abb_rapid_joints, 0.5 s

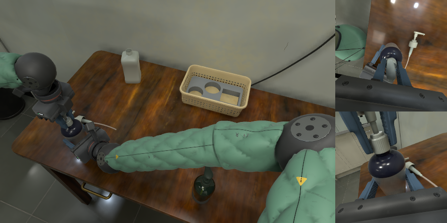R joints 94 -4 -124 108 -39 -27 -49, 481 422 58, 0 95 -31, 100 0 0, 64. L joints 63 87 -68 138 85 -88 160, 481 422 144, 0 0 -100, 94 33 0, 26. Torso joints 598. Base. Camera 346 -75 722, 49 36 -79, 60 -80 0
T_ROB_R: MoveAbsJ [93.7,-4.4,-124.4,108.2,-39.1,-27.1,-48.8], vmax, fine, tool0;
T_ROB_R: g_MoveTo 63.9;
T_ROB_L: MoveAbsJ [62.6,87.1,-67.7,138.4,85.0,-87.6,160.3], vmax, fine, tool0;
T_ROB_L: g_MoveTo 26.3;
Set_torso [597.6];
Set_base [0.0,0.0,0.0];

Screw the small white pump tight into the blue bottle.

T_ROB_R: MoveAbsJ [93.6,-4.3,-124.3,108.2,-39.2,-26.9,-48.6], vmax, fine, tool0;
T_ROB_R: g_MoveTo 57.8;
T_ROB_L: MoveAbsJ [61.2,86.9,-66.3,138.3,84.9,-87.8,115.4], vmax, fine, tool0;
T_ROB_L: g_MoveTo 0.2;
